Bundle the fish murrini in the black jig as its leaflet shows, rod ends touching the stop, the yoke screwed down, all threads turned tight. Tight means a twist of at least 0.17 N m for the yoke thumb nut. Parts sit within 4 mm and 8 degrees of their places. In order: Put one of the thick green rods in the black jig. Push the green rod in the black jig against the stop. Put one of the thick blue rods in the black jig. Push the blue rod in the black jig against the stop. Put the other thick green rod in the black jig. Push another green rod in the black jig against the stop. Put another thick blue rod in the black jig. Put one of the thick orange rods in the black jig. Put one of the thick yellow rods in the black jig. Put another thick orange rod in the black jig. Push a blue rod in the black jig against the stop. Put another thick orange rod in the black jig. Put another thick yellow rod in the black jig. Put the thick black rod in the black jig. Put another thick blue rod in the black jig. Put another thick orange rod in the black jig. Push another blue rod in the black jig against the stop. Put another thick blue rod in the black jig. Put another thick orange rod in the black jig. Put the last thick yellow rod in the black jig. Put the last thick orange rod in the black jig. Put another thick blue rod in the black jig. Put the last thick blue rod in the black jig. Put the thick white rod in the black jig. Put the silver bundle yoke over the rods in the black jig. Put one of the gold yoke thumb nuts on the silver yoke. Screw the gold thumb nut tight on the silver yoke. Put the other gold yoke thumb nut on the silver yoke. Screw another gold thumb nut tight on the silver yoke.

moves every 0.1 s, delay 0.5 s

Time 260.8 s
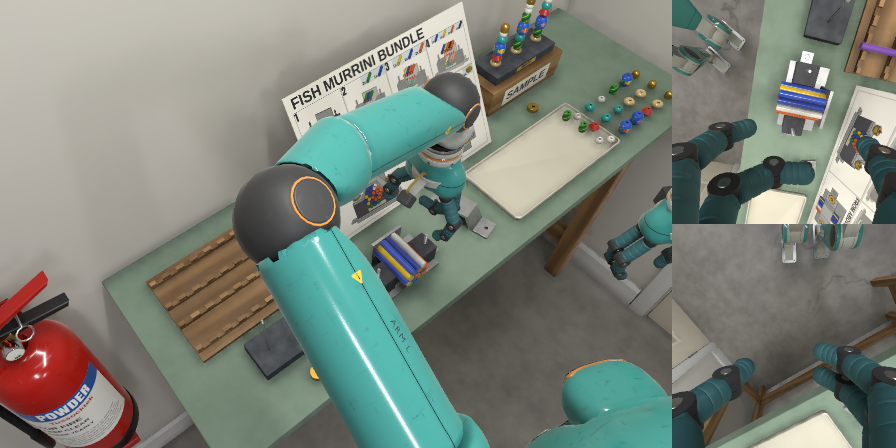C555 R613693368500600500402500482050t500466646i512533647m488533647e686643363 L532685380500600500424500565063t500572645i512469646m488515623e488606322

B519472576
B518472573
B517473570
B515476564
B513479558
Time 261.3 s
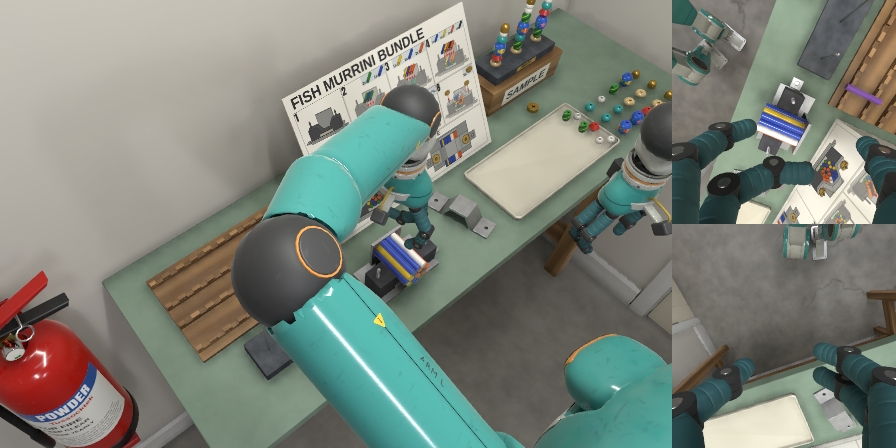C555 R600693382500600500409500459050t500466646i512533647m488533647e671643397 L518685374500600500410500544063t500572645i512469646m488515623e490606305

L499500499 B511482548
B509486537
B506490526
B503495514
hold
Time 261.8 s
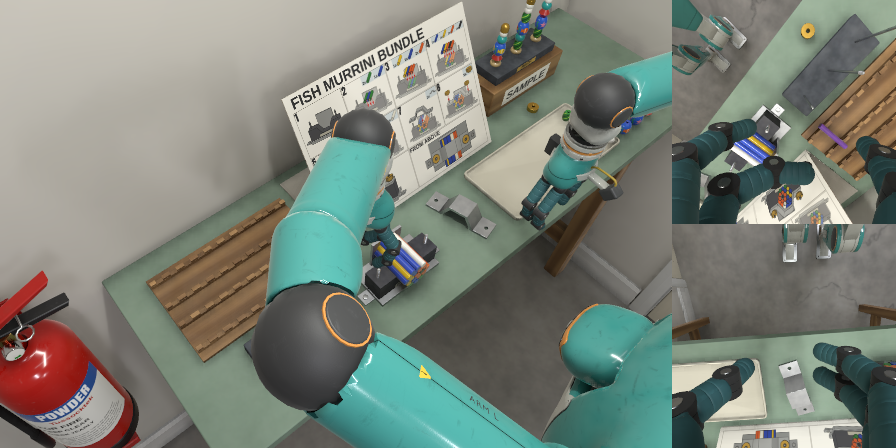C555 R582693394500600500423500436050t500466646i512533647m488533647e647643426 L505685364500600500402500519063t500572645i512469646m488515623e496606291

hold
hold
hold
hold
R494507509500499500500t500497500i500503500m500503500 L493502493
